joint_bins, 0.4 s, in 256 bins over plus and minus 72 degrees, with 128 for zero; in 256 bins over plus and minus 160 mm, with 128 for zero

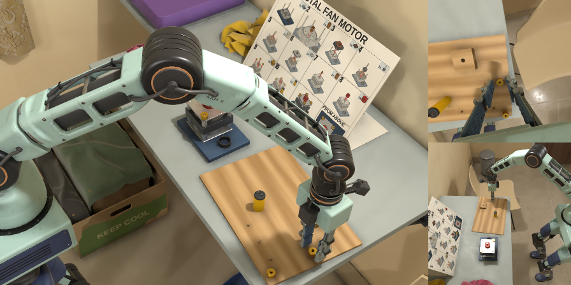R joints 33 56 -2 77 3 47 -35, 521 -337 40, 0 0 -100, -2 -100 0, 34. Torso joints 410. Base. Camera -60 -761 1092, 41 55 -73, 80 -59 0

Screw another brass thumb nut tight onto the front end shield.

128 129 128 127 128 127 128 47 128 128 128 128
